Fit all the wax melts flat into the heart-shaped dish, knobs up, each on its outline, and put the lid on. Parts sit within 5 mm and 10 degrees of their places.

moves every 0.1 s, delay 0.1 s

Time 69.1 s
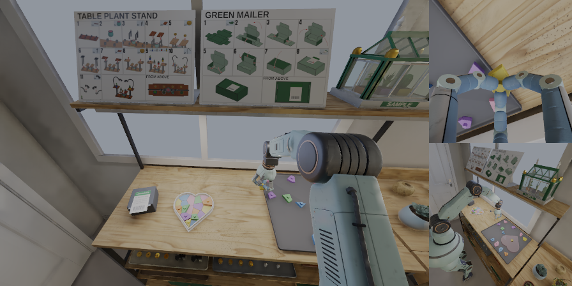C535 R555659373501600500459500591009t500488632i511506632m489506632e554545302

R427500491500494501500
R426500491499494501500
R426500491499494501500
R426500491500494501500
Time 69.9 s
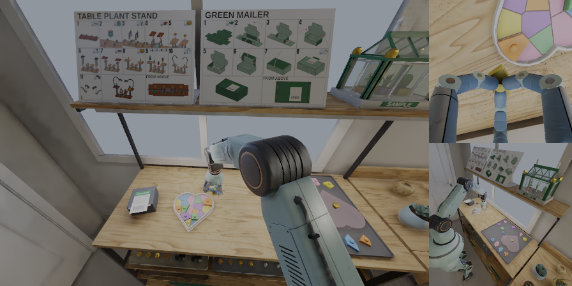C535 R491659364500600500443500582009t500488632i511506632m489506632e523548299

R428501491500494500500
R430504492500494501500
R434509492500495501500
R448515494500496501500
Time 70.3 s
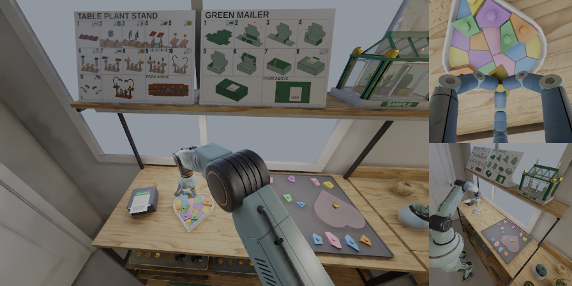C535 R460661360501600500436501577009t500488632i511506632m489506632e507559298

R464520496501497501500
R481516498501498501500
R492510499
R498504500
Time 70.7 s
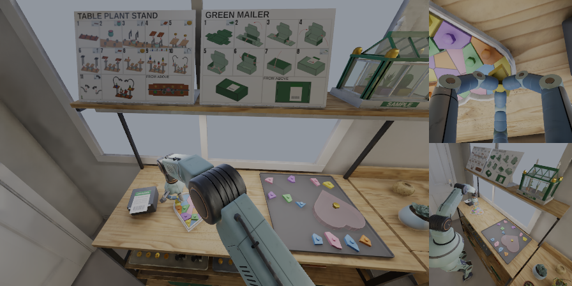C535 R450667359500600500433500575009t500488632i511506632m489506632e501567298

hold
hold
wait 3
R500502500
R499505499500499500500
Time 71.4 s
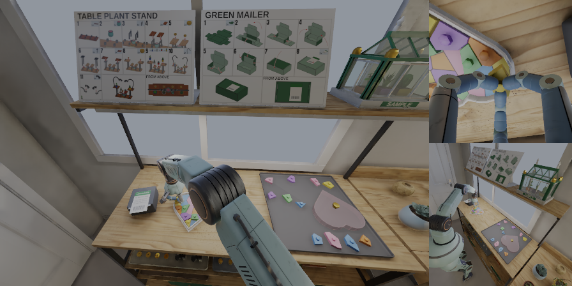C535 R450668359500600501433500575009t500488632i511506632m489506632e501568298

R498506499
R498505500500499500500
R499505500
R500505500
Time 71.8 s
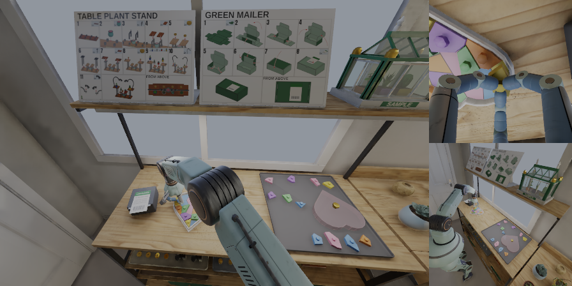C535 R449670358500600500432500574009t500488632i511506632m489506632e500569299

R500505500
R500505500
R500506500t500504498i493495494m508495494
R500506500
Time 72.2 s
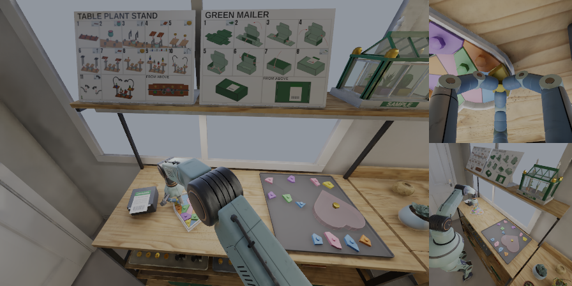C535 R449672358500600501432500574009t500488632i511506632m489506632e500571299

R500505500
R500505500
hold
hold
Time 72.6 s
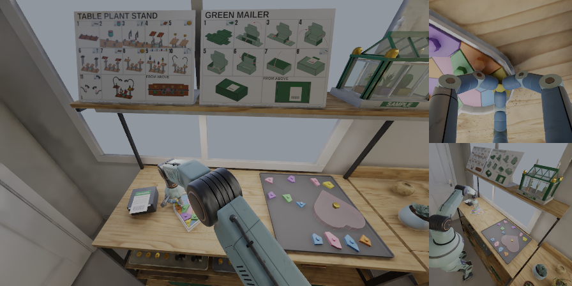C535 R449674358500600500432500574009t500487632i511505631m489506631e499572299

Rt500503498i494497496m506497496
R500500500t500501500i498499499m502499499
Rt500499500i501500500m499500500
R500499500t500497500i503501500m497502500
R500496500t500495500i504502500m496502500
R501490500t500489501i509506500m491506500
R506478498500503500500t500492501i507505501m493504501
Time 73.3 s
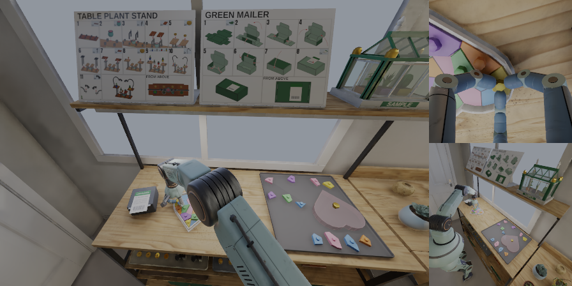C535 R449672358500600501432500574020t500481632i516508632m484509632e500570299

R513470496500508500500t500495500
R526474493500518500500
R541483489499527500500
R553492486499535500500
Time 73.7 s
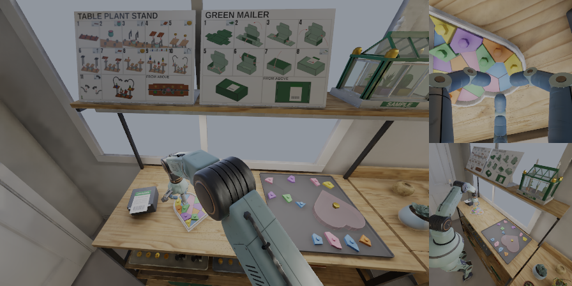C535 R460662355500600500453500588031t500476632i520511633m479511633e507556296

R562498483500541500500
R565500481500544500500
R566500481499545499500
R566500482499544499500
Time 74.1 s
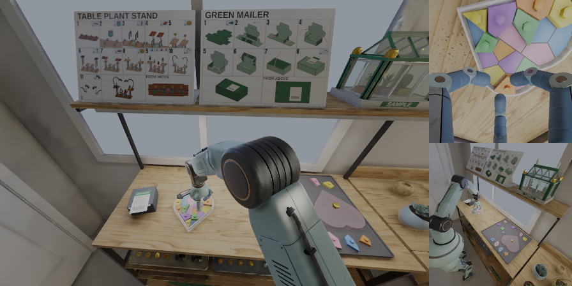C535 R488661348500600500516500599031t500476632i520511633m479511633e522541292

R565500482500543499500
R566500481500544499500
R566500481499545500500
R565500482499544500500
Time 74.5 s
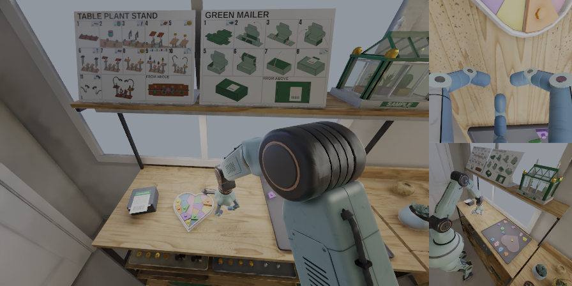C535 R517661340499600500574501567031t500476632i520511633m479511633e537532288

R565500483500543499500
R565500482500544499500
R565500482499545499500
R565500482499544499500
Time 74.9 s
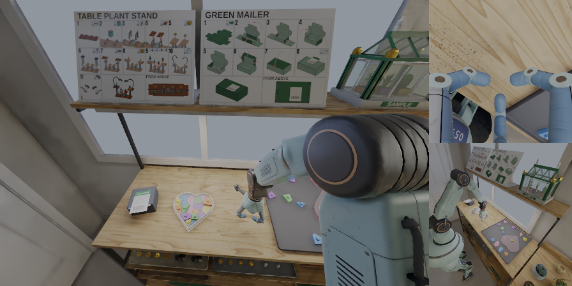C535 R546661333499600500600501506031t500476632i520511633m479511633e550527283

R565500482500543499500
R566500482500544499500
R567500482499545499500
R566500483499544499500
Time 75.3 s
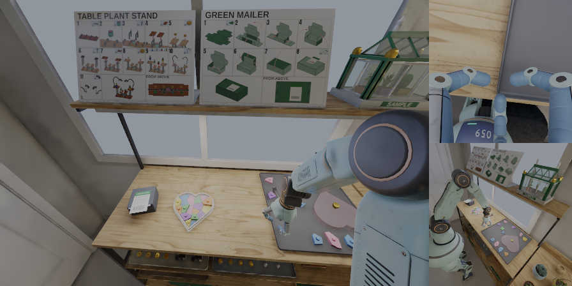C535 R574661325499600500582501443031t500476632i520511633m479511633e564525279

R566501483499544499500
R563502484500542499500
R558505485500538498500
R546511488499530499500
